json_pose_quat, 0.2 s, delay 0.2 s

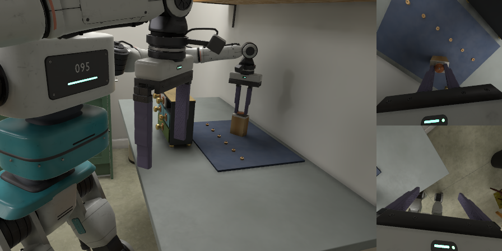R 429 -96 261, 0 0 -100, 0 -100 0, 128. L 403 661 117, 0 0 -100, -100 2 0, 31. Base. Camera 664 -539 497, -36 86 -36, 91 41 6
{"right": {"position": [0.429, -0.096, 0.261], "rotation": [0.001, -1.000, 0.000, -0.001], "gripper": 0.128}, "left": {"position": [0.403, 0.661, 0.117], "rotation": [0.001, -0.701, 0.713, 0.000], "gripper": 0.031}, "base": [0.000, 0.000, 0.000]}

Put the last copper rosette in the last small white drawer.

{"left": {"position": [0.403, 0.661, 0.112], "gripper": 0.022}}
